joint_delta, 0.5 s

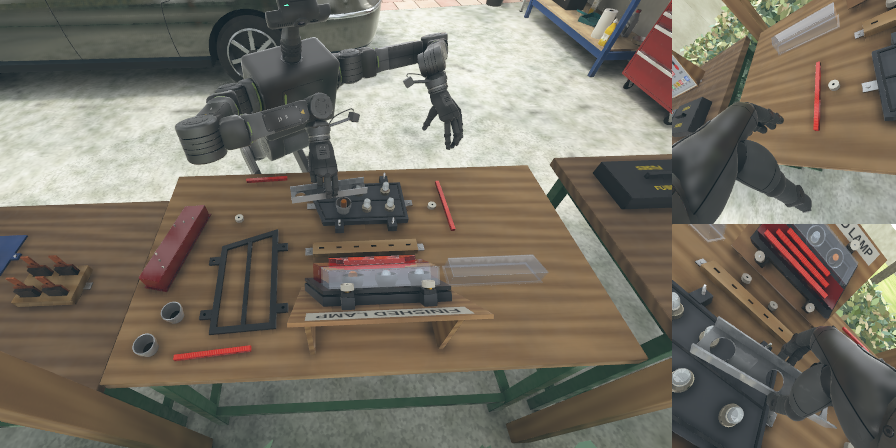R joints 119 32 -94 125 73 -101 111, 448 -105 109, 0 -1 -100, 93 -38 0, 42, tips 15 19 124, 24 76 125, 6 76 125, -11 43 56, -22 42 51. L joints 115 75 -84 124 76 -80 50, 463 300 137, 0 0 -100, -100 1 0, 96, tips 15 12 123, 21 -106 124, 4 -106 125, -13 -107 122, -28 -104 102. Torso joints 176. Base. Camera 1042 -457 783, -54 34 -77, 54 84 -1

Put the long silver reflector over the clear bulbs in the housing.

R557267429349588524656485t501514498i500494499m499494499r500500500l500500500 L501499500501500499502500 B500500500
